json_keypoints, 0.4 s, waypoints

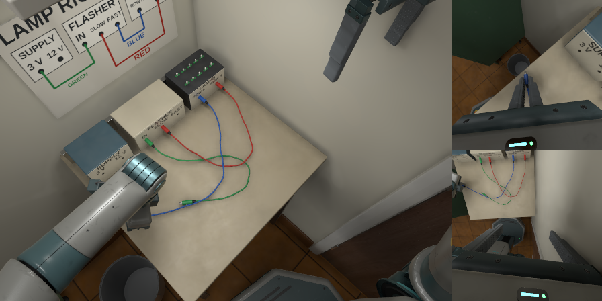R 459 -249 439, 0 0 -100, 0 -100 0, 128. L 580 230 25, 12 32 -94, 93 -36 -1, 10. Base. Camera 285 141 813, 37 -25 -90, -56 -83 1
{"right": {"points": [459.3, -248.3, 559.5, 459.1, -174.6, 439.3, 459.1, -322.6, 439.7]}, "left": {"points": [566.1, 191.5, 137.4, 594.4, 224.7, 24.5, 566.0, 235.8, 24.8]}, "base": [0.0, 0.0, 0.000]}

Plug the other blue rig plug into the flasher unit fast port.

{"right": {"points": [458.5, -248.6, 559.9, 458.4, -174.7, 439.8, 458.4, -322.7, 439.9]}, "left": {"points": [583.1, 150.1, 230.0, 611.9, 180.6, 117.1, 594.7, 190.7, 117.2]}}
